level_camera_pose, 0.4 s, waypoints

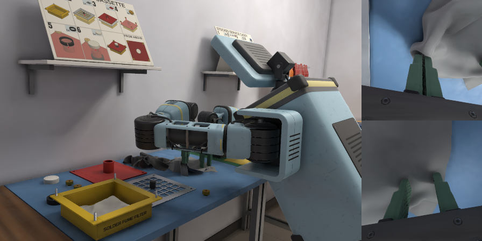R 129 394 1308, 1 100 0, 77 0 64, 34. L 32 347 1199, 0 100 0, 67 0 75, 2. Base. Camera 410, 1 15 99, 100 -4 0
R532599577501600500577500564034 L508587550500600500567500575002 B500500500

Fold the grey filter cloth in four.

R533594576500600501582499557034 L508587550500600500567500575000
